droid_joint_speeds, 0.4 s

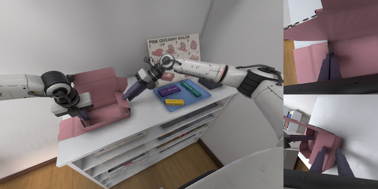R joints 77 51 -81 90 -63 55 -162, 540 -112 70, 14 72 -68, 23 -69 -68, 31. L joints 110 22 -122 96 -89 59 -107, 534 107 16, 27 1 -96, 2 -100 0, 1. Torso joints 271. Base. Head -22 42. Camera 146 -31 447, 69 -28 -67, -37 -93 0

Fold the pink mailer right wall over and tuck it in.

[0.00, 0.00, 0.00, 0.00, 0.00, 0.00, -0.01, 0.76, 0.00, 0.00, 0.00, 0.00, 0.00, 0.00, 0.00, 1.00, 0.000, 0.000, 0.000, 0.000, 0.00, 0.00]
